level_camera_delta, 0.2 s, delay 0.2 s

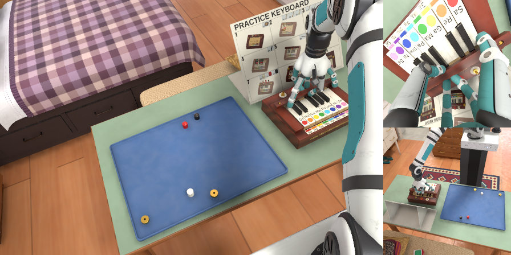R 298 730 726, 1 100 -2, -41 2 91, 19, tips 0 -19 146, 89 -29 145, 10 13 147, -10 13 146, -89 -29 145. Base. Camera 826, -10 77 63, 99 13 0

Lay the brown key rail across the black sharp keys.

R500502500500500500503t500498500i500500500m501500500r499502500l500500500 B500500500
